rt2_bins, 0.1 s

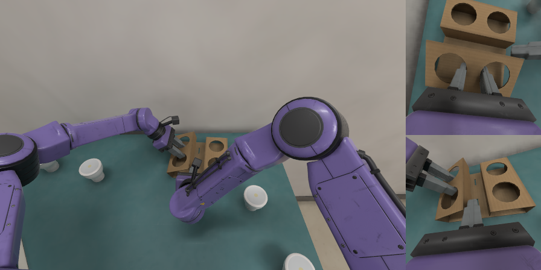R 493 41 61, 85 -2 -53, -4 -100 -2, 0. L 584 96 53, -2 -60 -80, -100 4 0, 34. Base. Camera 130 3 641, 68 1 -73, 2 -100 0

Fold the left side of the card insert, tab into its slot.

0 128 125 124 128 128 128 255 128 125 126 139 127 128 189 128 128 128
